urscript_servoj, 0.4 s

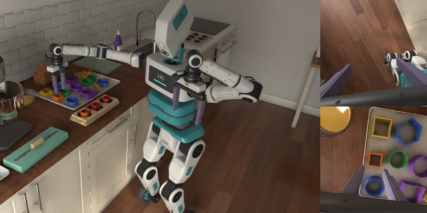R joints 85 67 -71 68 83 -103 69, 478 -543 88, 0 1 -100, -94 -34 0, 52. L joints 165 64 -126 104 -53 115 -142, 320 360 311, 0 0 -100, 0 -100 0, 128. Torso joints 374. Base. Camera 1234 1130 1017, -61 -62 -50, -74 66 8
servoj([1.4818, 1.1768, -1.2330, 1.1804, 1.4488, -1.7980, 1.2074]) # right
rq_move(152) # right
servoj([2.8796, 1.1160, -2.2070, 1.8140, -0.9282, 2.0096, -2.4755]) # left
rq_move(0) # left
set_torso([0.374])
set_base([0.000, 0.000, 0.0000])

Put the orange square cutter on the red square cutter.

servoj([1.4412, 1.1696, -1.2381, 1.0938, 1.4244, -1.7374, 1.1261]) # right
